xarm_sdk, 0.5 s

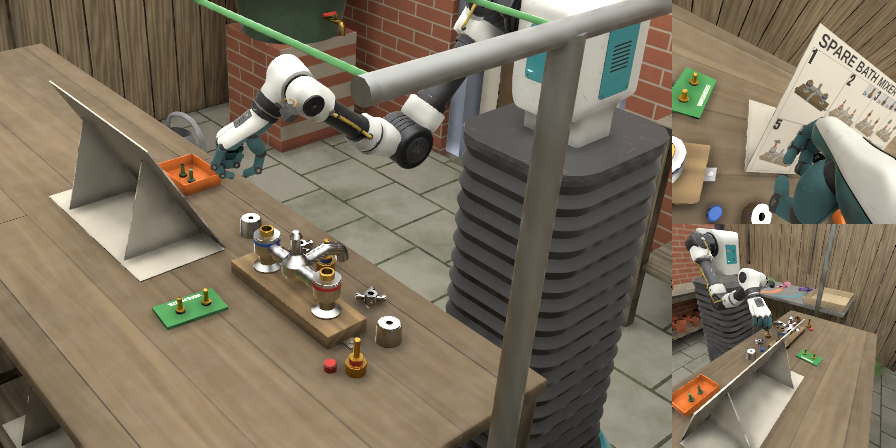R 558 -319 156, 0 0 -100, 90 -44 0, 6, tips 17 32 106, 18 62 108, 6 43 74, -10 40 66, -21 39 59. Base. Camera 1368 956 949, -55 -66 -51, -78 63 2
arm.set_servo_cartesian([558.2, -318.8, 156.1, -179.9, 0.0, 64.1])
arm.set_gripper_position(52)
arm.move_thumb(17.2, 31.9, 106.0)
arm.move_index(17.8, 62.3, 107.6)
arm.move_middle(5.8, 43.1, 74.1)
arm.move_ring(-9.9, 40.1, 65.9)
arm.move_little(-21.4, 38.6, 59.0)
base.move(0.0, 0.0, 0.0)

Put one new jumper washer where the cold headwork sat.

arm.set_servo_cartesian([558.0, -318.9, 156.3, -179.9, 0.0, 64.1])
arm.set_gripper_position(53)
arm.move_thumb(17.2, 31.4, 105.3)
arm.move_index(17.5, 62.1, 107.4)
arm.move_middle(5.7, 43.3, 74.4)
arm.move_little(-21.2, 38.7, 59.1)
base.move(18.8, -30.3, 7.8)
